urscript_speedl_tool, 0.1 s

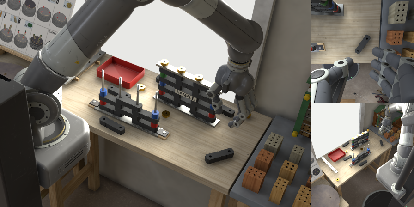R 279 934 1110, 1 100 2, 82 1 -57, 39, tips 0 -32 176, 30 30 178, 0 30 178, -30 30 178. Base. Camera 1975, 4 63 77, 100 -6 0

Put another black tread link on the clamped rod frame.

speedl(in_tool([-0.007, -0.001, 0.260, -0.02, -0.06, 1.26]), a=5)
rq_move(189)
set_thumb([0.000, 0.000, 0.000])
set_index([0.000, 0.000, 0.000])
set_middle([0.000, 0.000, 0.000])
set_ring([0.000, 0.000, 0.000])
set_base([0.000, 0.000, 0.00])
